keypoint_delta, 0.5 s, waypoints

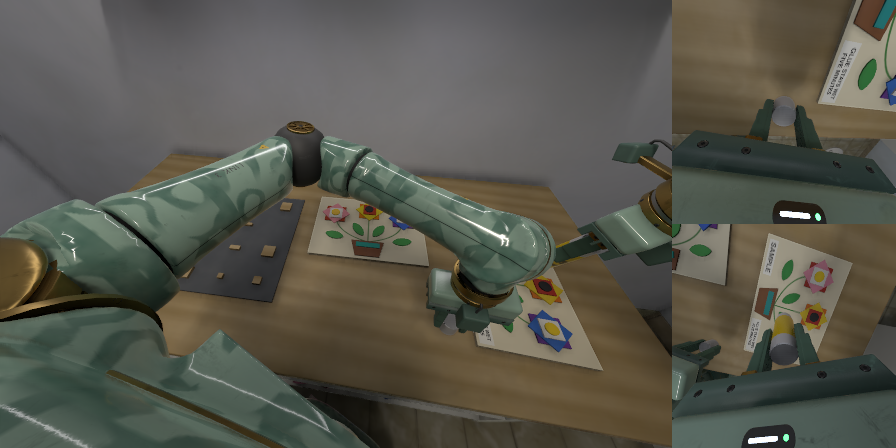R 377 304 209, -2 96 27, 95 -7 31, 29. L 203 418 135, 7 100 -7, 96 -9 -26, 30. Base. Head 32 49. Camera 483, 0 75 66, 100 0 0

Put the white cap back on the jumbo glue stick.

R500504486455477524435493519 L455480551548466454570486437 B500500500
